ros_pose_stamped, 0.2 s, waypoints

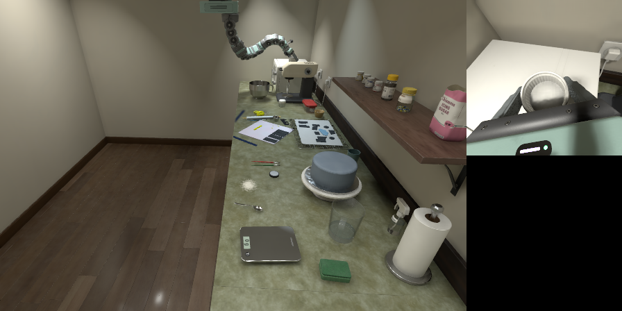R 750 235 1236, 62 35 -70, 49 -87 0, 89. Base. Camera 303 -2625 1727, -5 86 -50, 100 6 0
pose: {position: {x: 0.7503, y: 0.2349, z: 1.2360}, orientation: {x: -0.892, y: -0.237, z: -0.373, w: 0.097}}
gripper: {position: 0.0892}
base: {forward: 0.0000, left: 0.0000, turn_left: 0.000}

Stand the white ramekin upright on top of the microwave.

pose: {position: {x: 0.7504, y: 0.2350, z: 1.2258}, orientation: {x: -0.893, y: -0.237, z: -0.371, w: 0.096}}
gripper: {position: 0.0700}
base: {forward: -0.0004, left: -0.0002, turn_left: 0.000}
